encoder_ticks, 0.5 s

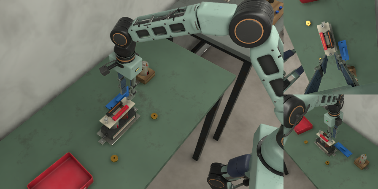R joints 18 35 14 83 -9 63 -71, 583 -78 1019, 0 0 -100, 93 -36 0, 29. Torso joints 374. Base. Camera 333 531 1841, 19 -59 -79, -95 -31 1
2248,2447,2210,2988,1944,2770,1244,29,374,0,0,2048

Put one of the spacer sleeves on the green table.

2246,2450,2210,2994,1944,2763,1248,29,374,0,0,2048
